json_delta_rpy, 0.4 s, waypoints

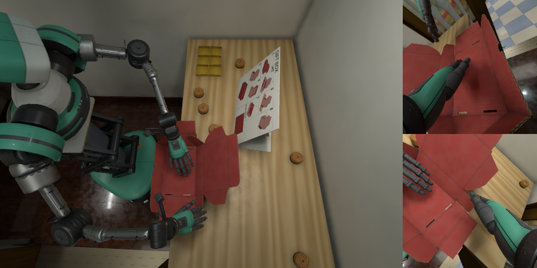R 507 -400 875, -31 11 -94, 93 22 -28, 27, tips 55 104 75, 26 141 100, 4 150 106, -18 145 97, -40 123 85. L 481 -125 802, 3 8 -100, -28 96 7, 30, tips 56 -104 75, 27 -143 97, 5 -154 102, -18 -145 97, -40 -122 85. Base. Camera 622 -431 1758, -3 40 -92, 100 -1 -3

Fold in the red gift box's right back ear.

{"right": {"position": {"x": 21.8, "y": 0.6, "z": -6.1}, "rotation": {"roll": -1.0, "pitch": 1.3, "yaw": -3.4}, "thumb": {"thumb_x": 0.1, "thumb_y": 0.0, "thumb_z": 0.0}, "index": {"index_x": 0.4, "index_y": 2.8, "index_z": -4.1}, "middle": {"middle_x": 0.0, "middle_y": 3.2, "middle_z": -4.3}, "ring": {"ring_x": 0.1, "ring_y": 0.0, "ring_z": 0.0}, "little": {"little_x": -0.1, "little_y": -0.7, "little_z": 0.0}}, "left": {"position": {"x": -0.2, "y": 0.4, "z": -1.4}, "rotation": {"roll": -0.1, "pitch": 0.0, "yaw": 0.0}, "grip": 0.32, "index": {"index_x": 0.0, "index_y": 0.1, "index_z": 0.1}, "middle": {"middle_x": 0.0, "middle_y": 0.1, "middle_z": 0.0}, "ring": {"ring_x": -0.1, "ring_y": 0.7, "ring_z": 0.4}}, "base": {"forward": 0.0, "left": 0.1, "turn_left": 0.0}}
